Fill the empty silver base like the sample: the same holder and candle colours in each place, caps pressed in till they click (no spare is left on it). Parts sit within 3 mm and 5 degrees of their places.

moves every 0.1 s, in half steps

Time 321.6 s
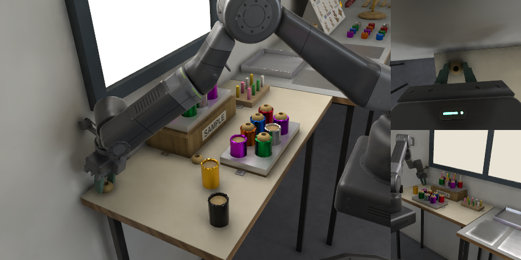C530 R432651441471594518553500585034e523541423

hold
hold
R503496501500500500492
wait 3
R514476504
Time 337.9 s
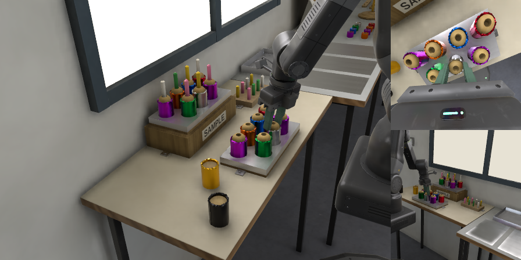C530 R546635476488598515579500562034e584494442

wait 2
R502500499500500500510
R502500499500500500506
hold
R500500500
hold
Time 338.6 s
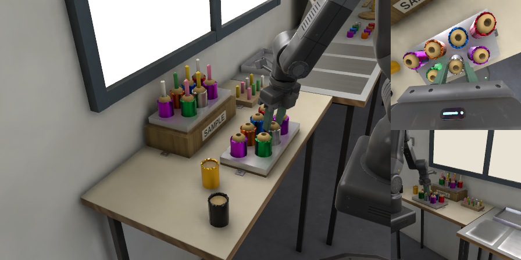C530 R546635476488598515579500562040e584494442

hold
R503498501497500499500
R504492499490500491500
R504488499482500485500
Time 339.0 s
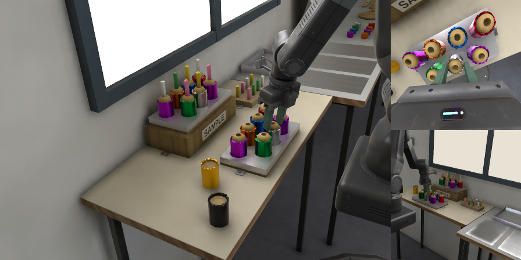C530 R547634477491599512579500562040e584494442

R503486497479500484500
R501488497483500487500
R499494498491500493500
hold
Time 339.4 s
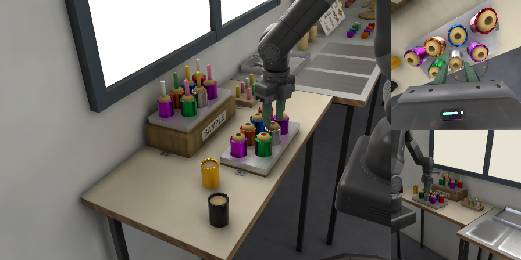C530 R547632476500600500579500562040e584494444

R502500499
R502500499500500500482
hold
hold
hold
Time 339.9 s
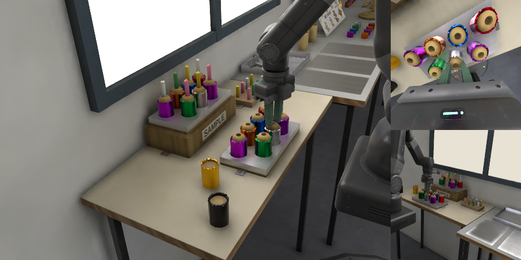C530 R547632476500600500579500562022e584494445

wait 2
R502502499
R502506499
R500510500
R500512500
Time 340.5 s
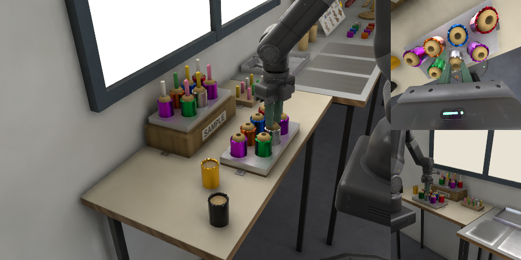C530 R547632476500600500579500562023e583494445

R500516500
R502520499
R501520502
hold
